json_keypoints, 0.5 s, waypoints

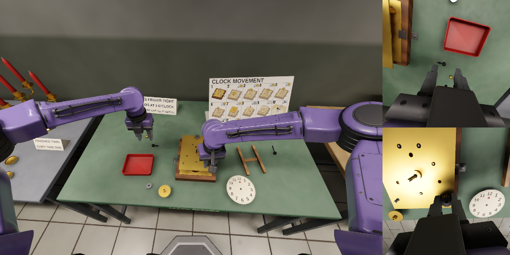R 434 -75 95, 0 0 -100, 10 -99 0, 24. L 535 199 147, 0 0 -100, -3 100 0, 37. Base. Head 0 50. Camera 127 0 696, 64 0 -77, 0 -100 0
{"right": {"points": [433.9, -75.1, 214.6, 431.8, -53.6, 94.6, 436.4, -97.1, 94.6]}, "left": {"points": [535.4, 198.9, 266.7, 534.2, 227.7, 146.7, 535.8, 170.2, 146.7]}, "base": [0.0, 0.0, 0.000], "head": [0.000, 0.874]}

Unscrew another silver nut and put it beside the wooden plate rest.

{"right": {"points": [434.0, -75.3, 214.5, 424.3, -74.3, 94.5, 444.2, -76.2, 94.6]}, "left": {"points": [535.0, 199.1, 266.8, 533.8, 227.9, 146.8, 535.4, 170.4, 146.8]}, "base": [-0.1, 0.0, 0.000]}
